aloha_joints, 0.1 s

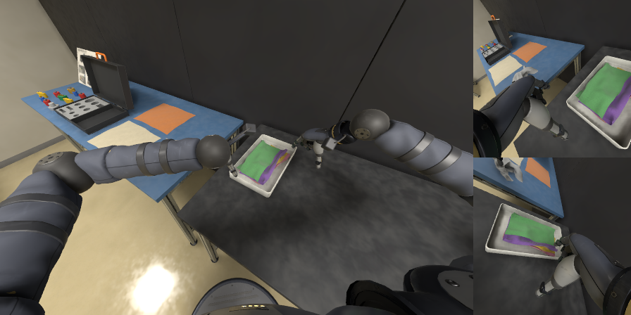R joints 47 76 -42 119 71 -63 17, 498 -318 174, 4 -3 -100, 92 39 3, 71, tips 15 -12 123, 16 105 124, 7 43 74, -10 40 66, -21 39 59. L joints 80 19 -84 115 40 -98 119, 505 -29 173, 14 -30 -94, -92 -39 -2, 72, tips 15 12 123, 15 -106 124, 7 -44 74, -10 -40 66, -21 -39 59. Torso joints 690. Base. Head -8 46. Camera 130 -12 582, 69 -10 -72, -14 -99 0
[1.403, 0.325, -1.469, 2.007, 0.707, -1.711, 2.077, 0.75, 0.015, 0.012, 0.123, 0.015, -0.106, 0.124, 0.007, -0.044, 0.074, -0.010, -0.040, 0.066, -0.021, -0.039, 0.059, 0.816, 1.328, -0.733, 2.084, 1.241, -1.102, 0.295, 0.74, 0.015, -0.012, 0.123, 0.016, 0.105, 0.124, 0.007, 0.043, 0.074, -0.010, 0.040, 0.066, -0.021, 0.039, 0.059, 0.690, 0.000, 0.000, 0.000, -0.141, 0.802]

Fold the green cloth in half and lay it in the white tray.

[1.427, 0.418, -1.457, 2.094, 0.753, -1.677, 2.021, 0.75, 0.015, 0.012, 0.123, 0.015, -0.106, 0.124, 0.007, -0.044, 0.073, -0.010, -0.040, 0.066, -0.021, -0.039, 0.059, 0.765, 1.485, -0.711, 2.211, 1.280, -1.040, 0.413, 0.74, 0.015, -0.012, 0.123, 0.016, 0.105, 0.124, 0.007, 0.043, 0.074, -0.010, 0.040, 0.066, -0.021, 0.039, 0.059, 0.688, 0.000, 0.000, 0.000, -0.140, 0.802]
